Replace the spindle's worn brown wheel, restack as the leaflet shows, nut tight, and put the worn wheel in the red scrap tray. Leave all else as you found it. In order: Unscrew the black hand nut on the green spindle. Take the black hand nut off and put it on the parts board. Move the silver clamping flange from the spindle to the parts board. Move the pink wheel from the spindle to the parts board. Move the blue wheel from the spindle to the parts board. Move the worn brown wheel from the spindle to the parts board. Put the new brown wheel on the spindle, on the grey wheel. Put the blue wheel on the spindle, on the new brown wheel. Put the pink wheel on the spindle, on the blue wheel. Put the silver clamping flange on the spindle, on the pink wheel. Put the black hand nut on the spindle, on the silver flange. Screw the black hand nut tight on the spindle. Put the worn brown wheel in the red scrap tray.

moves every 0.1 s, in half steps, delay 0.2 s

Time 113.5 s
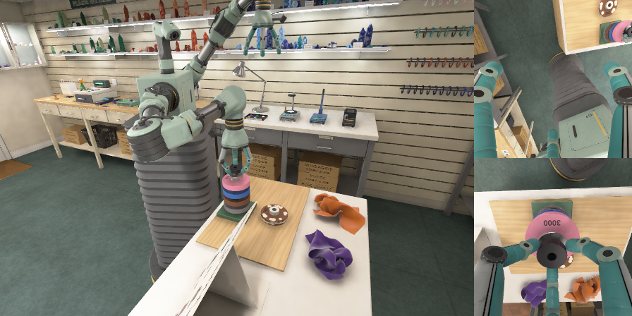C526 R496601437500600500570500572044t500470647i526515646m474514647e440556396 L526512523500600500492500400142t500582647i571459647m429459647e485482574

R497496503500362500500i501501500m499501500
R497496503500362500500m499501500
R497496503500362500500
R497496503500362500500
R497498503500360500500i501500500
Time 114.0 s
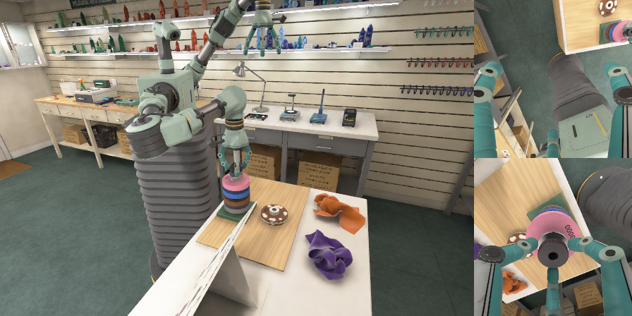C526 R496601437500600500479500598048t500468647i528516646m472516647e440554396 L526512523500600500492500400142t500582647i571459647m429459647e485482574

R498496501500362500500
R498496501500362500500
R498496501500362500500e502488499
R497498503500360500500
R497496503500362500500
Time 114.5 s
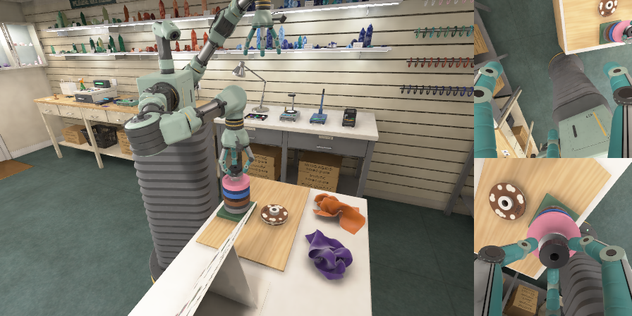C526 R496601437500600500404500526049t500468647i528516646m472516647e440552396 L526512523500600500492500400142t500582647i571459647m429459647e485482574

R497498503500362500500
R497498503500362500500
R499496503502362499500
R499496503502362499500
R498496501500362500500
